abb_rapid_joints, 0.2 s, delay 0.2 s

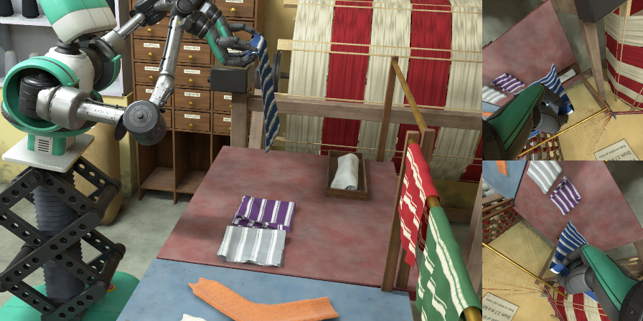R joints 87 14 -38 103 26 -111 -137, 604 -87 1240, 100 -1 4, 4 0 -100, 0, tips 16 43 122, 21 55 124, 4 54 125, -13 52 122, -28 54 109. L joints 145 43 -107 105 77 -70 -115, 611 154 1242, 100 0 3, -3 0 100, 0, tips 14 -42 123, 21 -53 125, 4 -55 124, -12 -50 122, -28 -51 109. Torso joints 211. Base. Camera 626 -1509 1513, -3 92 -39, 100 5 3
T_ROB_R: MoveAbsJ [86.8,14.3,-37.6,102.7,25.9,-110.8,-137.3], vmax, fine, tool0;
T_ROB_R: g_MoveTo 0.0;
T_ROB_R: Set_thumb [15.7,42.5,122.1];
T_ROB_R: Set_index [21.0,54.9,124.1];
T_ROB_R: Set_middle [3.9,54.2,124.6];
T_ROB_R: Set_ring [-12.6,52.0,121.7];
T_ROB_R: Set_little [-27.8,53.5,109.4];
T_ROB_L: MoveAbsJ [144.9,43.5,-107.1,105.0,76.6,-69.6,-114.9], vmax, fine, tool0;
T_ROB_L: g_MoveTo 0.0;
T_ROB_L: Set_thumb [13.8,-42.0,122.8];
T_ROB_L: Set_index [21.1,-52.8,125.2];
T_ROB_L: Set_middle [4.0,-55.3,124.3];
T_ROB_L: Set_ring [-12.2,-49.7,121.5];
T_ROB_L: Set_little [-28.0,-51.5,108.8];
Set_torso [210.8];
Set_base [0.0,0.0,0.0];

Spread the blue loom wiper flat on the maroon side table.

T_ROB_R: MoveAbsJ [86.8,14.3,-37.6,102.6,25.9,-110.8,-137.4], vmax, fine, tool0;
T_ROB_R: Set_thumb [16.6,47.0,120.4];
T_ROB_R: Set_index [20.7,51.7,123.0];
T_ROB_R: Set_middle [4.0,54.1,124.1];
T_ROB_R: Set_ring [-12.6,52.8,121.6];
T_ROB_L: MoveAbsJ [144.8,43.4,-107.1,104.9,76.6,-69.6,-114.9], vmax, fine, tool0;
T_ROB_L: Set_thumb [16.2,-49.2,120.2];
T_ROB_L: Set_index [20.5,-47.1,123.1];
T_ROB_L: Set_middle [4.1,-55.1,124.0];
T_ROB_L: Set_ring [-12.2,-50.5,121.5];
T_ROB_L: Set_little [-27.9,-51.5,108.8];
Set_base [0.5,-0.2,0.0];
